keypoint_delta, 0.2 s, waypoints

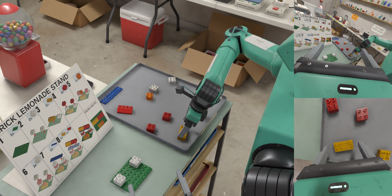R 152 977 972, -34 94 10, 30 1 96, 86. L 25 701 506, -21 7 98, 95 -21 22, 110. Camera 1029, 0 65 76, 100 -1 0

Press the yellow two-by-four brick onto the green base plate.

R499517501499499500501500500 L500500500500500500500500500
